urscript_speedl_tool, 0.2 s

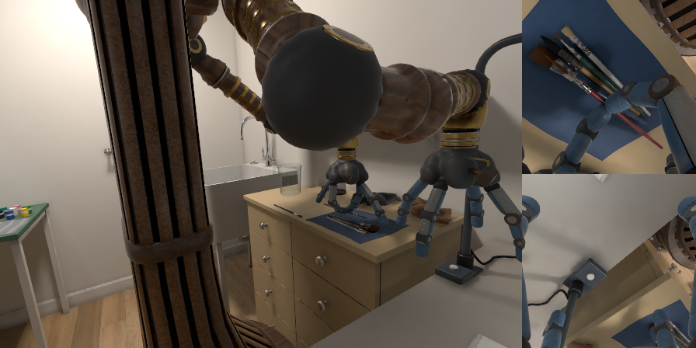R 381 248 515, 0 100 0, -50 0 87, 195, tips 0 -110 179, 109 0 179, 0 109 179, -110 0 179. L 265 304 838, -1 100 0, -88 0 -48, 0, tips 0 9 162, 140 0 161, 0 -10 162, -139 0 163. Base. Camera 494, -1 18 98, 100 7 0

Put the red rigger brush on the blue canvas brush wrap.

speedl(in_tool([0.000, 0.000, 0.000, 0.00, 0.00, 0.00]), a=5) # right
rq_move(0) # right
set_thumb([0.000, 0.000, 0.000]) # right
set_index([0.000, 0.000, 0.000]) # right
set_middle([0.000, 0.000, 0.000]) # right
set_ring([0.000, 0.000, 0.000]) # right
speedl(in_tool([0.063, 0.002, 0.039, 0.00, 0.00, 0.00]), a=5) # left
rq_move(255) # left
set_thumb([0.000, 0.000, 0.000]) # left
set_index([0.000, 0.000, 0.000]) # left
set_middle([0.000, 0.000, 0.000]) # left
set_ring([0.000, 0.000, 0.000]) # left
set_base([0.000, 0.000, 0.00])
